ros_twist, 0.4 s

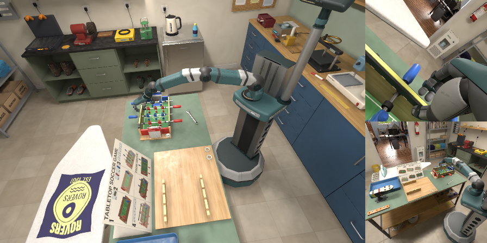R 720 -465 96, 3 -10 -99, 85 -51 7, 19, tips 16 30 124, 21 64 125, 4 64 125. Base. Camera 1021 562 1053, -37 -57 -74, -81 59 -4

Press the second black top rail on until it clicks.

twist: {linear: {x: 0.018, y: -0.012, z: 0.034}, angular: {x: 0.00, y: 0.00, z: 0.00}}
gripper: {position: 0.019}
thumb: {thumb_x: -0.003, thumb_y: -0.001, thumb_z: 0.000}
index: {index_x: 0.000, index_y: 0.000, index_z: 0.000}
middle: {middle_x: 0.000, middle_y: 0.000, middle_z: 0.000}
cmd_vel: {linear: {x: 0.000, y: 0.000}, angular: {z: 0.000}}
